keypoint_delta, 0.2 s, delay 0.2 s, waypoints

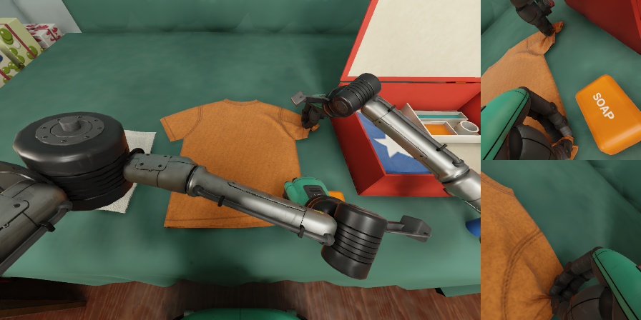R 208 421 410, 0 100 1, 2 -1 100, 0, tips 17 46 120, 23 57 125, 5 54 123, -10 42 57, -22 42 51. L 145 421 149, 0 100 0, -2 0 -100, 0, tips 16 -41 122, 23 -55 124, 6 -56 123, -10 -42 57, -22 -41 52. Base. Head 0 27. Camera 435, 0 83 56, 100 0 0

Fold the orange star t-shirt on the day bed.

R500506500500500497500500497t502521488i498484494m500488494r500500500l501499500 L500503505499501500499501500t503472487i497516494m499512494r500500500l501500500 B500500500 E500501
